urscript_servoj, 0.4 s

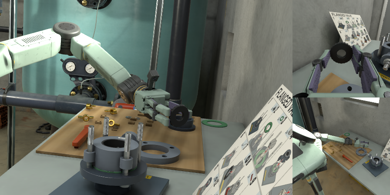R joints -65 106 106 112 115 -21 -29, 822 -98 137, 59 -81 -6, -81 -59 -6, 54. Torso joints 582. Base. Camera 836 -1078 376, -9 97 -20, 99 11 8
servoj([-1.1388, 1.8560, 1.8536, 1.9466, 2.0072, -0.3630, -0.5100])
rq_move(141)
set_torso([0.582])
set_base([0.000, 0.000, 0.0000])

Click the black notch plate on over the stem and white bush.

servoj([-0.9105, 1.8902, 2.0962, 1.5187, 2.4440, -1.1168, -0.8691])
rq_move(157)
set_base([0.000, 0.000, -0.0002])
